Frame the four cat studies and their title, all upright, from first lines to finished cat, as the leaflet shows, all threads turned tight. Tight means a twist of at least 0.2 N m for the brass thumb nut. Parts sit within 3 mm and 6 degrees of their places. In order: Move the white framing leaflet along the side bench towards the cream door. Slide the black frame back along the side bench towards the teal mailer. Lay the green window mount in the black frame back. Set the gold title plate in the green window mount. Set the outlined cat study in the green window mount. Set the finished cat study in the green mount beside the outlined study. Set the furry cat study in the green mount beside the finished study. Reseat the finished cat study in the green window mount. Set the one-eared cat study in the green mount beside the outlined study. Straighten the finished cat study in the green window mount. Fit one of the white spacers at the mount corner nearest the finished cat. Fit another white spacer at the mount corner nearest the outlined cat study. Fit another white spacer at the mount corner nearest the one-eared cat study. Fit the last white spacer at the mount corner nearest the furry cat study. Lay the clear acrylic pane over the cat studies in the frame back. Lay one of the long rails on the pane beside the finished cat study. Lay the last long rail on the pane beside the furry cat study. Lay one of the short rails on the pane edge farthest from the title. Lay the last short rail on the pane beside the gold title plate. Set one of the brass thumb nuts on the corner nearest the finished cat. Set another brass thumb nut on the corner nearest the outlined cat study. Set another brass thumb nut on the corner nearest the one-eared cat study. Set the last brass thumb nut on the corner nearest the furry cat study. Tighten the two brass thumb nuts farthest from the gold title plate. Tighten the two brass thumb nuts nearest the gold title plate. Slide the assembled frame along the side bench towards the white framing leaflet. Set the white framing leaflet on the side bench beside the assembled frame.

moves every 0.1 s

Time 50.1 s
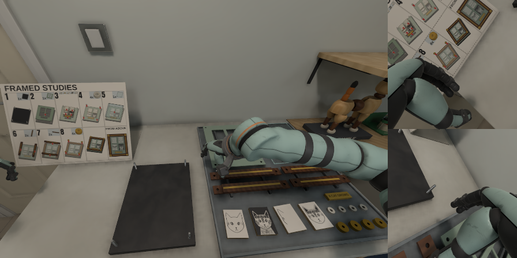C538 R516593328500600500449500586081t513491604i520588605m505588606e602558294 L380586305500600500484500401030t512482604i517439605m504439605e374517213 E494527

Rt500502501i500499501m500499500
R505499506500495500500t500511501i500494501m500494500
R511499515500487500500t500516501i500488501m500488500
R517499526500480500500i500488500m500489500
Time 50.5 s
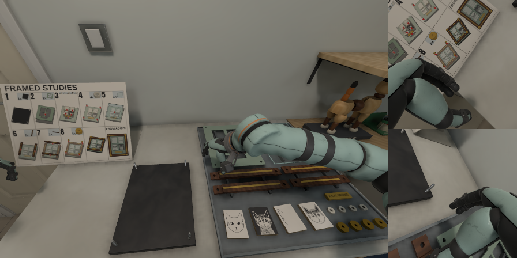C538 R519593331500600500441500581071t513499605i520582606m506584605e604559292 L380586305500600500484500401030t512482604i517439605m504439605e374517214 E494527

R522500534500474500500t500510500i500490500m500489500
R524500538500471500500t500511500i500490500m500488500
R525499539501470500500t500512500i500489500m500488500
R524499539501469500500t500506500i500490500m500488500
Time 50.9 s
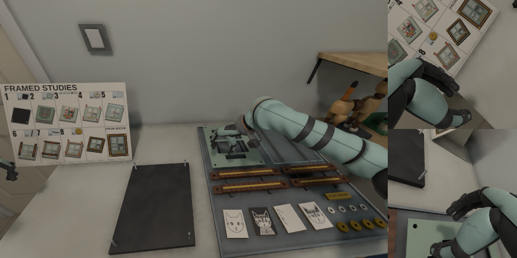C538 R528593347500600499413501550043t513513605i520568606m506569606e604562291 L380586305500600500484500401030t512482604i517439605m504439605e373517213 E494527

R524499539501469500500t500504500i500495500m500495500
R523499536501472500500t500499500m500498500
R520500533501475500500t500506499i500496499m500498499
R517504527501478499500t500502500i500498500m500497500
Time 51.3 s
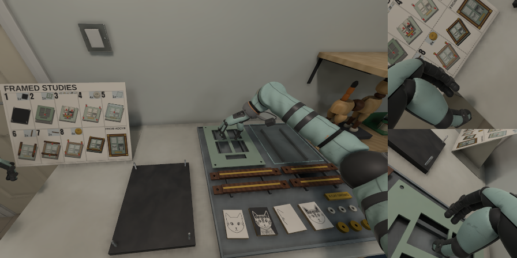C538 R538594363499600499400499510034t513516605i520562606m506563605e592562299 L380586305500600500484500401030t512482604i517439605m504439605e373517213 E494527

R514509521501482499500t500505499i500496499m500496499
R509515513501489499500t500499500i500501500m500499500
R504520504501495498500t500499500i500501500
R502515499i500501500
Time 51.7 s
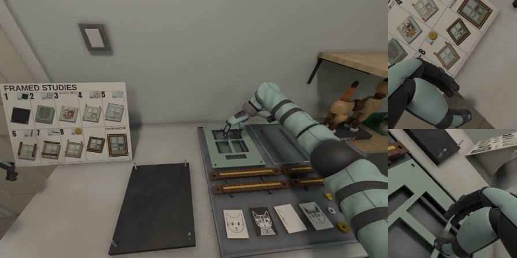C538 R542600370499600499400499491029t513519604i520561605m506560605e579561304 L380586305500600500484500401030t512482604i517439605m504439605e374517213 E494527

R502505498501500499500
hold
hold
hold
